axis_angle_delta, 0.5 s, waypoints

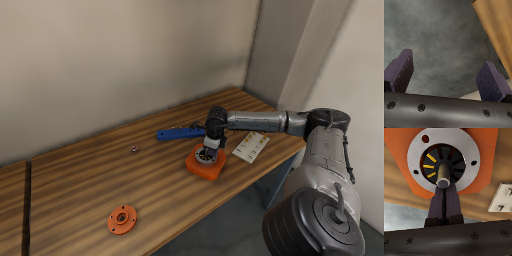R 230 -602 951, 0 0 -100, -22 -98 0, 3. L 517 82 1158, 0 0 -100, 0 -100 0, 94. Base. Head -75 40. Camera 182 -82 1517, 20 -74 -65, -97 -26 0

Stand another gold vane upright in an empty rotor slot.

right position: 0.0 0.0 -1.9; gripper: 0.0
left position: 0.0 0.0 0.0
